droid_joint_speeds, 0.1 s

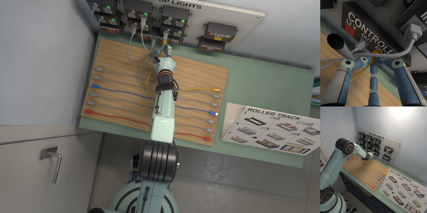R joints 0 33 104 -21 -27 99, 692 47 982, 85 17 -49, 24 -97 7, 10, tips 0 -14 146, 10 6 145, -11 7 145. Torso joints 270. Base. Camera 347 27 2015, 8 -1 -100, 17 -98 2

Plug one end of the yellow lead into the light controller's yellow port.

[0.02, -0.22, 0.30, 0.01, -0.08, -0.03, 0.80, 0.000, -0.015, 0.001, 0.000, 0.000, 0.000, 0.000, 0.000, 0.000, 0.000, 0.000, 0.000, 0.00]
